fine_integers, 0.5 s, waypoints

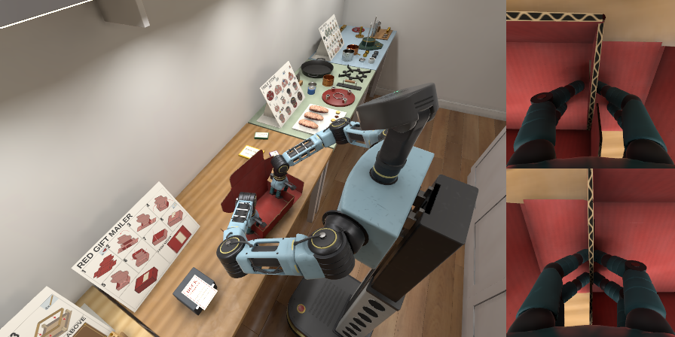R 459 -123 24, 1 0 -100, 3 100 0, 0, tips 19 -6 131, 19 8 127, -19 7 127, -19 -7 126. L 457 113 18, 2 0 -100, 3 100 0, 9, tips 18 9 131, 19 -16 131, -19 -44 131, -19 33 131. Base. Camera 22 534 1059, 46 -51 -73, -78 -62 -7
45915,-12337,2426,470,31334,-35,0,1852,-562,13124,1857,767,12720,-1857,704,12707,-1857,-664,12648,45724,11332,1791,524,31258,-32,891,1828,879,13063,1857,-1631,13065,-1857,-4439,13104,-1857,3340,13098,0,0,0

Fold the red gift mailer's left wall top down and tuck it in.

45678,-11948,1389,471,31372,-24,0,1854,847,12457,1857,-824,11853,-1857,-660,11955,-1857,652,11979,45769,11424,3282,519,31262,-42,1132,1818,1260,13074,1857,-1865,13075,-1857,-2785,13105,-1857,2268,13095,-4,8,1
